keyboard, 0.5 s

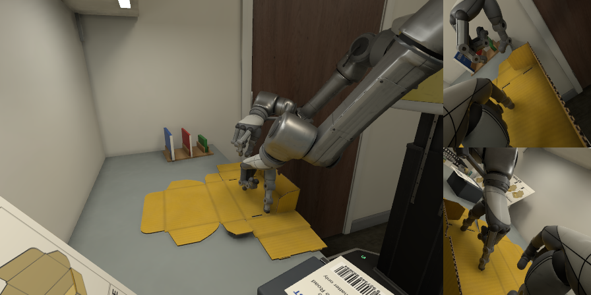R 64 261 676, -29 92 -27, -47 -39 -79, 20, tips 16 25 122, 17 76 123, 7 47 80, -11 44 71. L 87 330 541, -9 100 -2, 43 2 -90, 72, tips 9 9 133, 16 -112 134, 7 -47 80, -11 -44 71. Base. Camera 343, -1 32 95, 100 2 0

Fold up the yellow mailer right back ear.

R> a55 f11 w17 i3 q19 j2 z2 thumb 0 -2 0 index 1 1 0 L> x15
